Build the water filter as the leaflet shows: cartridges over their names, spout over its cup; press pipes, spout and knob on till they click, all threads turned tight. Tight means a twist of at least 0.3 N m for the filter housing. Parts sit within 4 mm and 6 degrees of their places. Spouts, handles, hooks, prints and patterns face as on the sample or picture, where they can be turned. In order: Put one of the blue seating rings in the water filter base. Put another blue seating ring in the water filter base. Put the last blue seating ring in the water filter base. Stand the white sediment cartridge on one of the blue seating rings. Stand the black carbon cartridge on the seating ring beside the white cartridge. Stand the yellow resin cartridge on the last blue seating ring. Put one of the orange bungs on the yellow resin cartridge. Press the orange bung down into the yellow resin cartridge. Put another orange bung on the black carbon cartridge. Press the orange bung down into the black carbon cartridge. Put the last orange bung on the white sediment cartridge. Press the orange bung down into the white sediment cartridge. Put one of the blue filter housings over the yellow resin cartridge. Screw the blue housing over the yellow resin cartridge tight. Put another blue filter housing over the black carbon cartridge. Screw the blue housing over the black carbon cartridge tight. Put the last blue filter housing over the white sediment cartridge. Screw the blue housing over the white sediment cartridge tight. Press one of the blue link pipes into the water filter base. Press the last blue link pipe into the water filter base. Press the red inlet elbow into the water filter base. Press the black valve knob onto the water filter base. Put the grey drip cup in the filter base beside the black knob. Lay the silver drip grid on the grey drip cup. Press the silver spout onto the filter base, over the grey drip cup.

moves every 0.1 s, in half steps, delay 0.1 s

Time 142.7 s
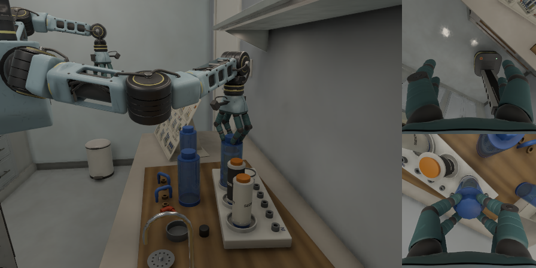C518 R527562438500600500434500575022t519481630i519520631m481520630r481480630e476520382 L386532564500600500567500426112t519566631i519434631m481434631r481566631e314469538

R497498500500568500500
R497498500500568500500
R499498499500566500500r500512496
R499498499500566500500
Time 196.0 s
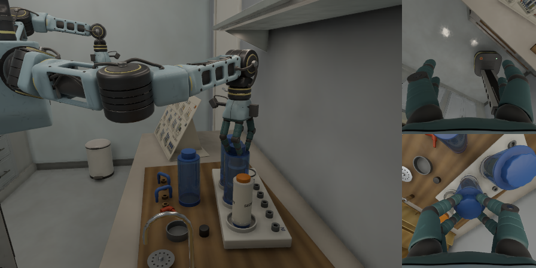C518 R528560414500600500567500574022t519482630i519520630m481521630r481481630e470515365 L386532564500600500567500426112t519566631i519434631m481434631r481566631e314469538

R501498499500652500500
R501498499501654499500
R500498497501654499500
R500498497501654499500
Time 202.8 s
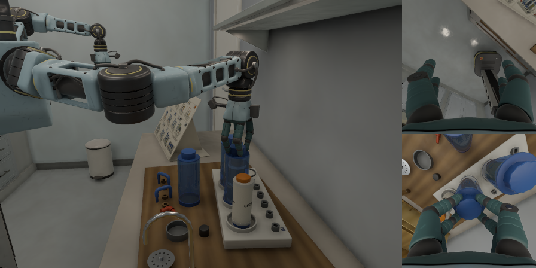C518 R528561414500600500559500580020t519482630i519519630m481520631r481480630e470515365 L386532564500600500567500426112t519566631i519434631m481434631r481566631e314469538

R500498497500652500500
R500498497500652500500
R500498497500654500500
R500498497500654500500
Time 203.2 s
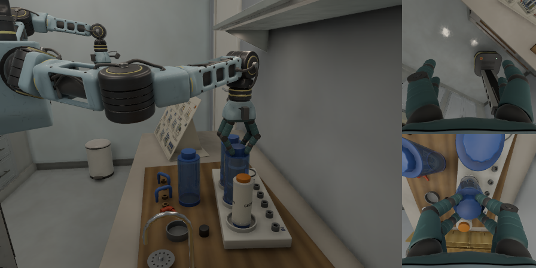C518 R528561414500600500599500510020t519482630i519518630m481520631r481479630e470515365 L386533564500600500567500426112t519566631i519434631m481434631r481566631e314469538

R499498496500654500500
R499498496500654500500
R499498496500654500500
R497498497500654500500e501498501
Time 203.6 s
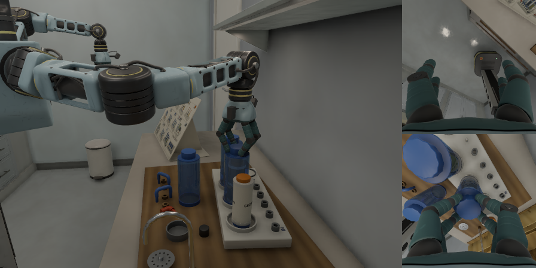C518 R528561414500600500574501432020t519482630i519518630m481520631r481479630e470516365 L386533564500600500567500426112t519566631i519434631m481434631r481566631e314469538

R497498497500654500500
R497498497500652500500
R497498497500652500500
R499498499500644500500t500508497i500487496m500486495r500514496
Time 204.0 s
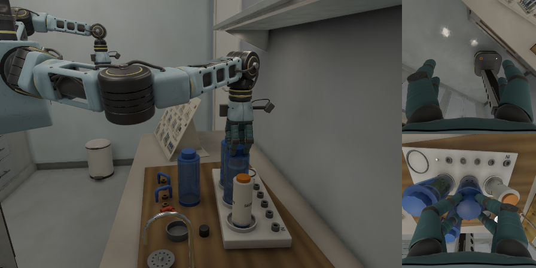C518 R528561414500600501499501400020t519482630i519518630m481520631r481479630e470516365 L386532564500600500567500426112t519566631i519434631m481434631r481566631e314469538

R499498499500602500500t500503499i500496499m500495499r500505499
R497498500500548500500t500499500i500501500m500501500r500499500
R497498500500488500500t500497500i500503500m500503500r500497500
R497498500499444499500t500495500i500505500m500505500r500495500
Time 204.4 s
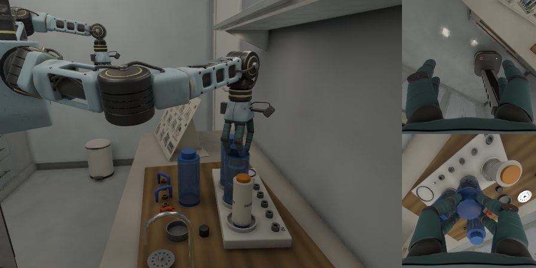C518 R528561413500600501449501414023t519480630i519520631m481522631r481478631e469516365 L386532564500600500567500426112t519566631i519434631m481434631r481566631e314469538

R497498500499404499500t500492500i500507500m500506500r500494500
R499498499499374499500i500507500m500506500r500495500
R499498499500356500500i500504500m500503500r500498500e501494501
R499498499500348500500m500501500
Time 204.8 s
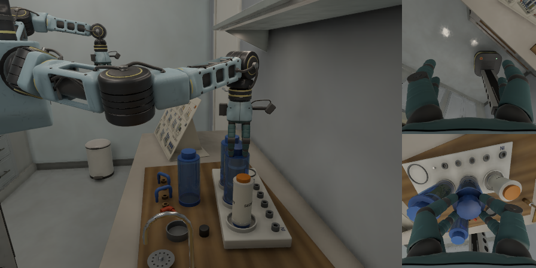C518 R528561413500600500498500400037t519473631i519527631m481528631r481472631e470516365 L386532564500600500567500426112t519566631i519434631m481434631r481566631e314469538

R496498498500344500500m500499500r500501500
R496498498500342500500
R497498500500342500500
R497498500500344500500
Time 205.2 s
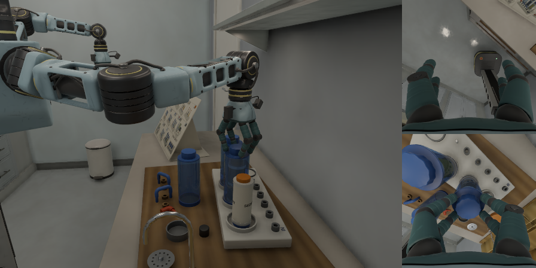C518 R528561413500600500574500433039t519472631i519527631m481528631r481472631e470515365 L386532564500600500567500426112t519566631i519434631m481434631r481566631e314469538

R497500500500344500500
R497500500500344500500
R497500500500344500500
R497498500500344500500
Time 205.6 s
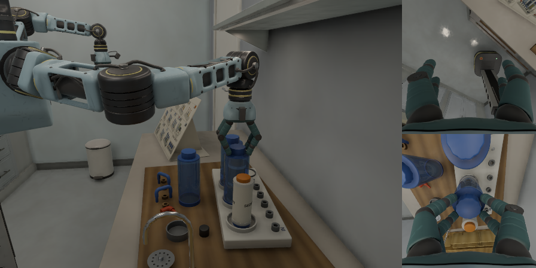C518 R528561414500600500599500512039t519472631i519527631m481527631r481473631e470515365 L386532564500600500567500426112t519566631i519434631m481434631r481566631e314469538

R499498499500342500500
R499498499500342500500e501494501
R499498499500342500500
R497498500500344500500
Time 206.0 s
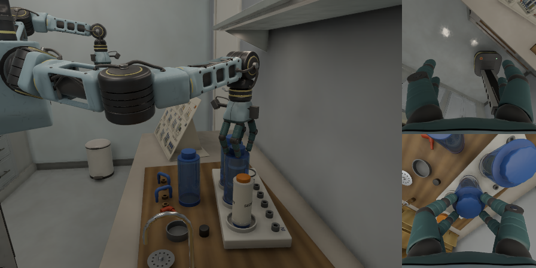C518 R528561413500600500556500583039t519472631i519527631m481527631r481473631e470516365 L386532564500600500567500426112t519566631i519434631m481434631r481566631e314469538

R497498500500344500500
R497498500500344500500
R497498500500344500500
R497498500501344499500
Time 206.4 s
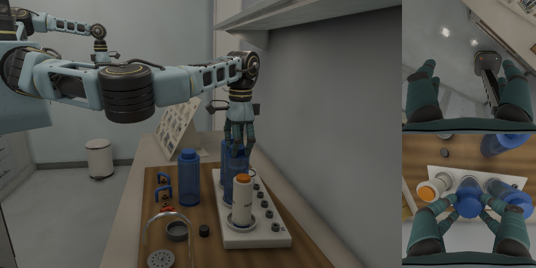C518 R528561413500600500474500596039t519472631i519527631m481527631r481473631e470515365 L386532564500600500567500426112t519566631i519434631m481434631r481566631e314469538

R497498500501344499500
R497498500501342499500
R497500500499342499500
R499500499499342499500e501494501
